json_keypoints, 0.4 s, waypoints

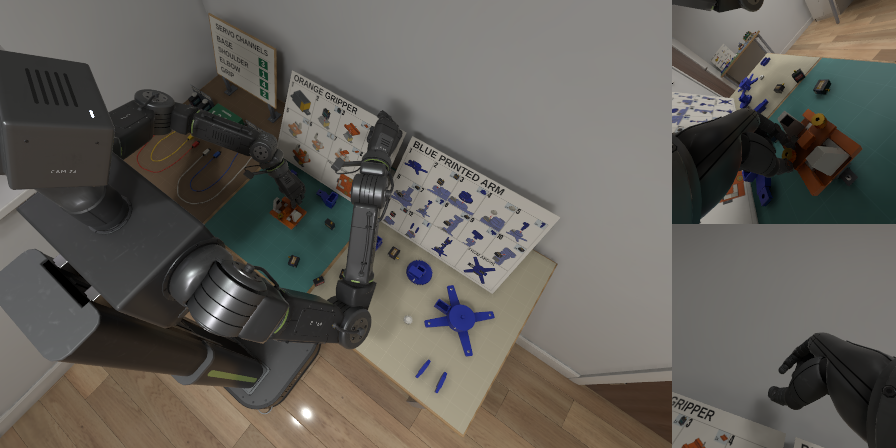R 583 -146 391, 63 56 -54, 68 -7 73, 11, tips 13 23 104, 13 56 105, 6 36 62, -9 33 56, -18 34 49. L 407 27 76, 1 -1 -100, 15 99 -1, 1, tips 5 -30 105, 20 -49 106, 5 -37 62, -9 -35 56, -18 -34 50. Base. Camera 80 -445 1049, 32 29 -90, 61 -79 -4
{"right": {"points": [507.6, -212.8, 455.9, 572.7, -144.5, 380.2, 593.9, -146.8, 402.7], "thumb": [12.7, 22.6, 104.2], "index": [13.0, 56.1, 105.2], "middle": [5.6, 36.1, 61.8], "ring": [-8.6, 33.4, 55.7], "little": [-18.5, 33.9, 48.9]}, "left": {"points": [405.9, 28.0, 196.4, 408.6, 37.0, 76.3, 405.5, 16.7, 76.5], "thumb": [5.4, -29.9, 105.0], "index": [20.3, -49.4, 106.1], "middle": [5.1, -36.8, 62.0], "ring": [-8.5, -34.6, 56.0], "little": [-18.1, -33.9, 50.4]}, "base": [0.0, 0.0, 0.000]}

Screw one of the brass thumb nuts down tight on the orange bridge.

{"right": {"points": [507.6, -212.9, 455.8, 572.9, -144.7, 380.3, 593.8, -146.9, 402.5], "thumb": [12.9, 22.7, 104.2], "index": [12.9, 55.6, 105.1], "middle": [4.8, 36.1, 61.3], "ring": [-8.7, 34.1, 54.9], "little": [-18.3, 33.9, 48.9]}, "left": {"points": [406.5, 26.4, 196.3, 408.7, 37.7, 76.3, 405.4, 15.9, 76.2], "thumb": [-0.9, -28.6, 104.9], "index": [25.9, -51.2, 106.0], "middle": [5.1, -36.8, 61.3], "ring": [-8.6, -34.6, 55.2], "little": [-17.9, -33.9, 50.4]}, "base": [0.5, 0.8, -0.001]}
